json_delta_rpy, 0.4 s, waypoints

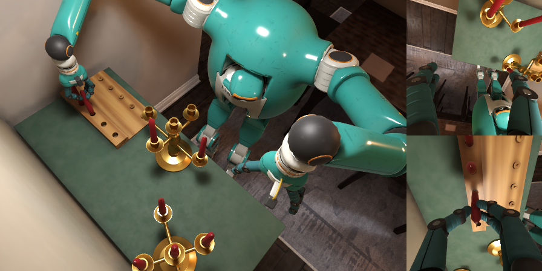R 427 -486 162, 0 0 -100, -97 23 0, 7, tips 0 -12 145, 12 11 146, -12 12 146. L 489 208 442, 0 0 -100, 0 -100 0, 126, tips 0 75 145, 12 -74 147, -12 -74 147. Base. Camera 746 138 1014, -44 -17 -88, -52 85 10

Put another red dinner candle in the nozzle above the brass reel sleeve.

{"right": {"position": {"x": -20.0, "y": 112.1, "z": 86.4}, "rotation": {"roll": -0.2, "pitch": 0.8, "yaw": 14.0}, "grip": 0.00, "thumb": {"thumb_x": 0.0, "thumb_y": 8.9, "thumb_z": -3.4}, "index": {"index_x": 0.0, "index_y": -6.0, "index_z": -2.3}, "middle": {"middle_x": 0.0, "middle_y": -7.7, "middle_z": -3.0}}, "left": {"position": {"x": 0.0, "y": 0.0, "z": -0.1}}, "base": {"forward": 0.1, "left": -0.1, "turn_left": 0.0}}
